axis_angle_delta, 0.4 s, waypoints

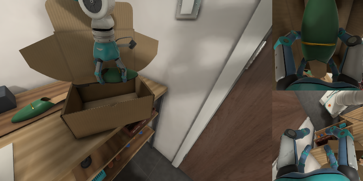R 348 -156 1125, 0 0 -100, 0 100 0, 52, tips 0 -33 123, 33 0 123, 0 33 123, -33 0 123. L 434 266 974, 11 9 -99, -3 -100 -9, 96, tips 0 62 123, 52 0 123, 0 -48 123, -46 0 123. Base. Head 24 36. Camera 156 36 1153, 74 33 -59, 41 -91 0

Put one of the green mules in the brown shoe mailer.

right position: 0.0 0.0 0.0; thumb: 0.0 0.0 0.0; index: 0.0 0.0 0.0; middle: 0.0 0.0 0.0; ring: 0.0 0.0 0.0
left position: 1.0 1.0 -9.1; rotation: -0.02 0.01 1.00 0.5; gripper: 8.2; thumb: 0.0 -1.9 0.1; index: -2.3 -0.5 -0.2; middle: 0.0 2.3 -0.3; ring: 2.2 -0.5 -0.4
base: 0.0 0.0 0.0
